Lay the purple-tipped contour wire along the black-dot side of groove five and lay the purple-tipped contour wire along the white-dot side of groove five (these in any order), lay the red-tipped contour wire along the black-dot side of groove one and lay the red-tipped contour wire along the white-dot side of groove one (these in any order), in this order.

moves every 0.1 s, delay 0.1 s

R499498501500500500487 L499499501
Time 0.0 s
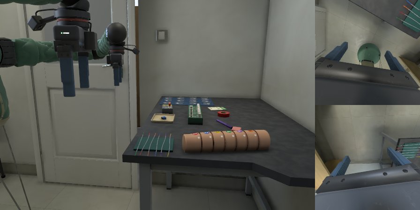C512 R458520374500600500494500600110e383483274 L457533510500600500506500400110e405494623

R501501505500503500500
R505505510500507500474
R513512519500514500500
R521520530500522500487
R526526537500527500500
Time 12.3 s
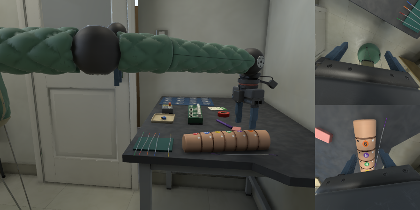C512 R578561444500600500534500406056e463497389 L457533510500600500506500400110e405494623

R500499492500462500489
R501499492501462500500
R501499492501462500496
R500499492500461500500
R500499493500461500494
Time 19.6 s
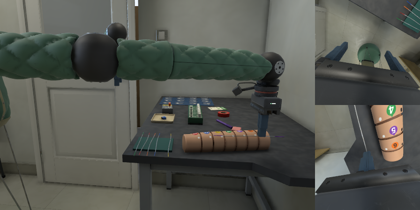C512 R585564426500600500503500600000e463501387 L457533510500600500506500400110e405494623

R496498499
hold
R496497499500501500500
R496490500500505500500
R495483502500511500500
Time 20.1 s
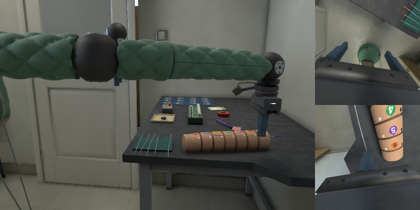C512 R585564426500600500504500600000e463501388 L457533510500600500506500400110e405494623

R493486504500520500500
R492495505500528500500
R492499506500533500500
R492499507500536500500
R492499508501535499500
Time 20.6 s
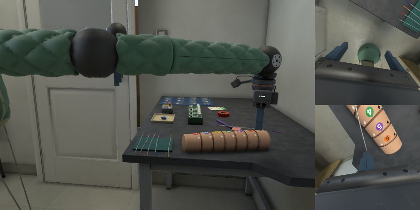C512 R583560429500600499545501589000e462498386 L457533510500600500506500400110e405494623

R492498508501535499500
R492498507500536500500
R492499508500536500500
R492500507500533500500
R493502505500529500500
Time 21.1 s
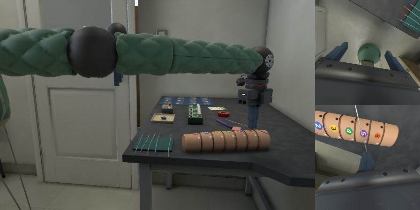C512 R579560434500600500591500541000e462498383 L457533510500600500506500400110e405494623

R495506503501520500500
R497509501501510500500
R497508500500504500500
R498505500
R498501499
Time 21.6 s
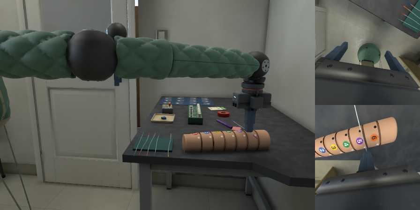C512 R578564436500600500600500510000e462500382 L457533510500600500506500400110e405494623

hold
hold
hold
hold
R498499499500501500500
R499500499
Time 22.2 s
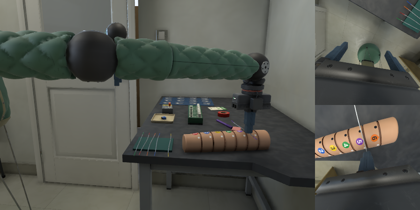C512 R578565436500600500600500510000e462500382 L457533510500600500506500400110e405494623

R500503498500499500500
R500505498
R499504498
hold
R498499499
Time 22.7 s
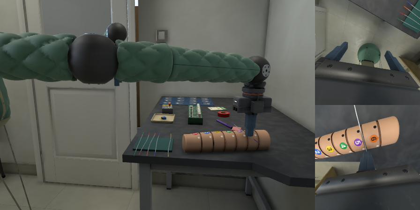C512 R579567436499600500599501510000e462501383 L457533510500600500506500400110e405494623

hold
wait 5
R497499498500500499516
hold
hold
hold
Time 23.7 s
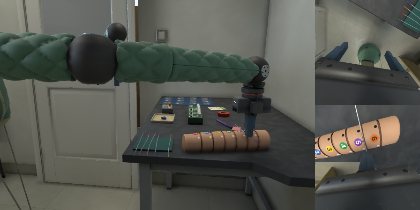C512 R578567435500600500599500510006e462501382 L457533510500600500506500400110e405494623

R499498499
hold
R498498499
hold
hold
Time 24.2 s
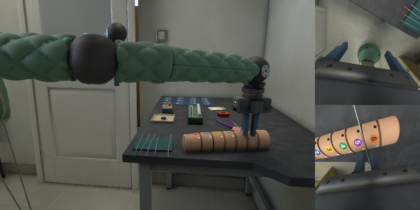C512 R578567435500600500599500510016e462501382 L457533510500600500506500400110e405494623

hold
R498495499
R498490499
R498486500500502500500
R498487501500507500500
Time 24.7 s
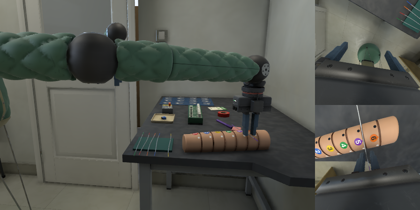C512 R578566435500600500599500510016e462501382 L457533510500600500506500400110e405494623

R497491503500516500500
R497495504500526500500
R497497506500532500500
R497498507501536500500
R497497508501538500509
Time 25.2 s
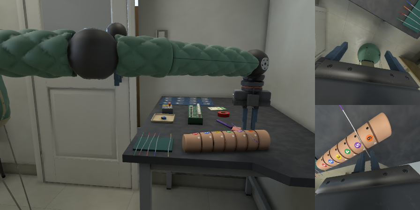C512 R578562438500600499596500473016e462499384 L457533510500600500506500400110e405494623

R497497508500538500500
R497497508500537500536
R497498507500538499500
R498498507500538499540
R498498506500536500530
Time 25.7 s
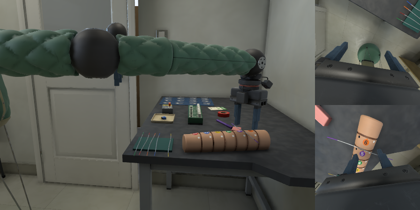C512 R577562443500600500555500416058e462498386 L457533510500600500506500400110e405494623

R497497505500529500500
R497498503500519500500
R498498501500510500500
R498498500500504500500
hold
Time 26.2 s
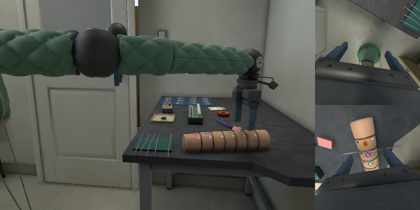C512 R577561445500600500511500401088e463498389 L457533510500600500506500400110e405494623

hold
hold
R498505499
R498512499
R498515499
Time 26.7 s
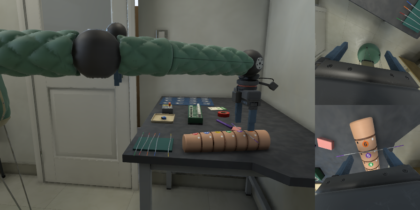C512 R577563446500600500510500400088e463499389 L457533510500600500506500400110e405494623

R498515499
R497514499
R497516499
R498517498
R498518499
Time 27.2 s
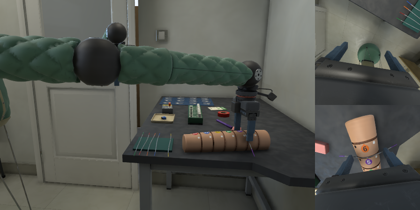C512 R577572446500600500510500401088e463503390 L457533510500600500506500400110e405494623

R498517498
R498518498
R498518497
R498515498500500500490
R498512496500500500490
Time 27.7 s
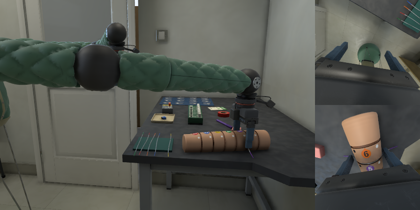C512 R577578446500600500510500401087e463507392 L457533510500600500506500400110e405494623

R498510496500500501490
R497509497501500501490
R497509497501500500500
hold
R497508498
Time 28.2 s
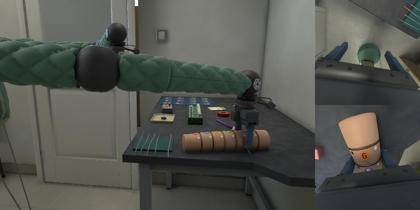C512 R577579446500600500510500401070e462508392 L457533510500600500506500400110e405494623

hold
R497508498500500500508
hold
hold
R497504498
R497500498
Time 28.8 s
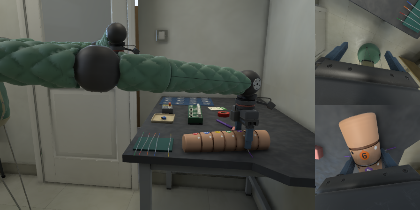C512 R577579446501600500510500401070e462508392 L457533510500600500506500400110e405494623

R497499498
R497498498500500500510
R497498498500500500509
hold
hold
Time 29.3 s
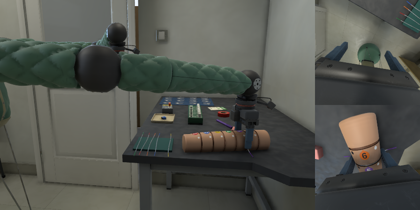C512 R577578446500600499510499401079e463507391 L457533510500600500506500400110e405494623

hold
hold
hold
R498496498
R498491498
R498483499
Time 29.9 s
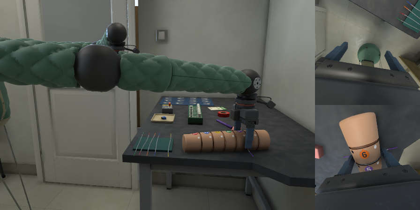C512 R577578446500600499510499401079e463507391 L457533510500600500506500400110e405494623

R496474499501499500497
R486466499501495500500
R474464499500490500488e498482477
R461477498500484500500
R449490498500478500477
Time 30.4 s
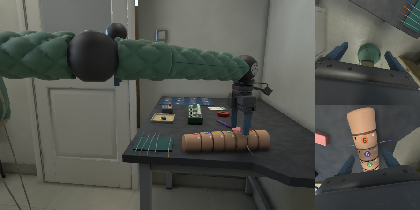C512 R572565445500600500518500402079e462498380 L457533510500600500506500400110e405494623

R442499497500476501500
R437501498500474501467
R436502499501473501500
R435502498501472501490
R436502498500473501500
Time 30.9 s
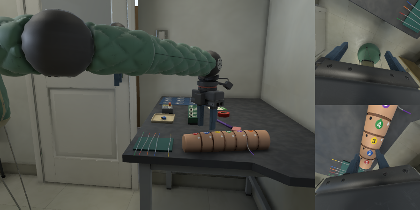C512 R540563444501600500560499420046e455495350 L457533510500600500506500400110e405494623

R435502498500473502489
R435502498500473502500e487502474
R436502498500473501500e488501477
R440505499500474501500e489504480
R446510499500477501500
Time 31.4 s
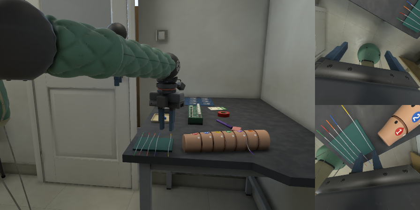C512 R506565443501600500591499460025e446494332 L457533510500600500506500400110e405495623

R463520499500484501500
R481526499500492501500
R491525499500497501500
R496517499
R498508500
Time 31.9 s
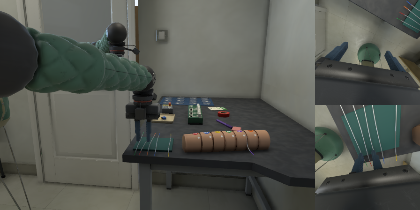C512 R489575442500600500599499484025e443499326 L457533510500600500506500400110e405495623

hold
hold
hold
R499499499
hold
R499500499500500500485
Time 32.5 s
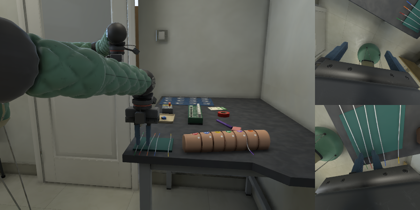C512 R489578442500600500599500484025e443501326 L457533510500600500506500400110e405495623

R499502500
R498503500
R498504500500499500500
R499504500
R499504500
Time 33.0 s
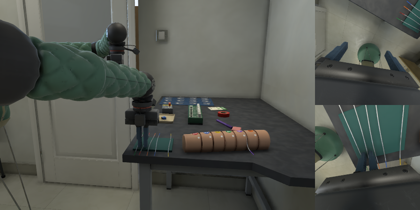C512 R488580442500600499599500485009e443501326 L457533510500600500506500400110e405495623

R499504499
R499499499
hold
hold
hold
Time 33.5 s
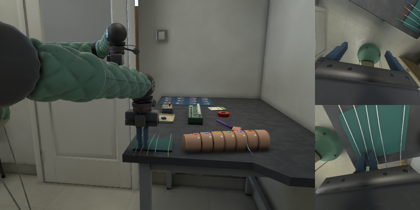C512 R488580442500600500599500485009e443502327 L457533510500600500506500400110e405495623

hold
hold
R499499500500500500503
R499499500500500500503
R499499499500500500503
R499499499500500500494
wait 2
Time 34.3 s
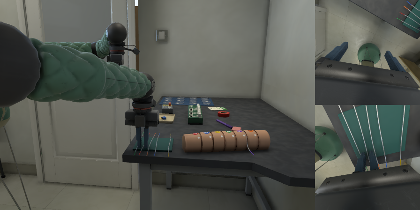C512 R488580442500600500599500485013e443502327 L457533510500600500506500400110e405495623

hold
hold
R499499500500500500495
hold
R499497499
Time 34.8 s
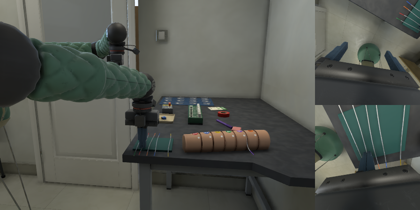C512 R488580442500600499599500485000e443502327 L457533510500600500506500400110e405495623

R499494499
R500488500
R499482500
R499481499
R499486499
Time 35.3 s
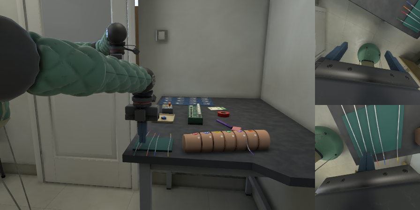C512 R488575442500600499599500485000e443500326 L457533510500600500506500400110e405495623

R499491499
R499495499
hold
hold
hold
R505492499
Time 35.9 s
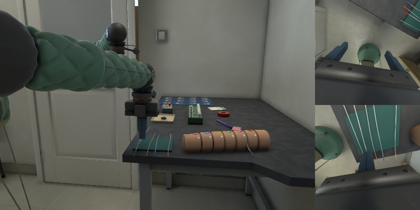C512 R488572442500600499599500485000e443498326 L457533510500600500506500400110e405495623

R512484497501498500500
R525475493501496500500
R539471490500494500500
R548479488500493500500e509493515
R553489487500492499500e510498517
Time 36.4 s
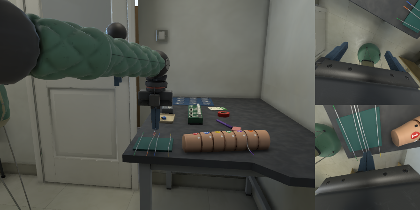C512 R502562439499600500600501492000e444495327 L457533510500600500506500400110e405495623

R556495486500492499500e512502521
R555498486500492499500e513506523
R550499488500493499500e513506524
R543503489500494499500
R529508492500495499500
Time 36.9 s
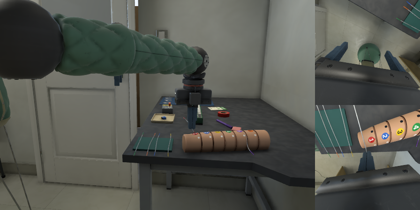C512 R532560433499600500600501506000e448494336 L457533510500600500506500400110e405494623

R515511495
R506509498
R501505499
hold
hold
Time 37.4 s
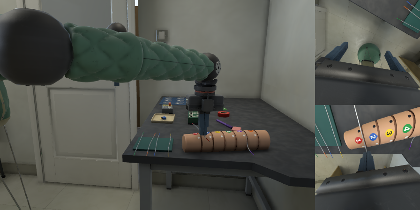C512 R539565431500600500600500509000e450497340 L457533510500600500506500400110e405494623

R499499500
R499499500
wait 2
R499502500
R499505500
R499505500
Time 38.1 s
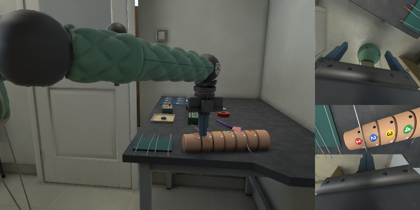C512 R539566432500600500600500509000e451497340 L457533510500600500506500400110e405494623

R499503499
hold
hold
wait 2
R499499500500500500516
hold
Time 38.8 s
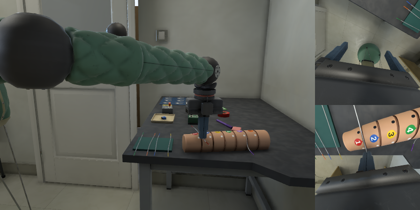C512 R539568432500600500600500509000e451498340 L457533510500600500506500400110e405494623

hold
R499498499
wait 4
R499498499
R499493499
R499487499
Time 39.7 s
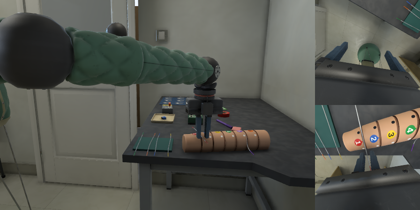C512 R539568432500600500600500509016e451498340 L457533510500600500506500400110e405494623

R498486501500505500500
R498489502500511500500
R499493504500520500500
R499496505500529500500
R498498507500535500500
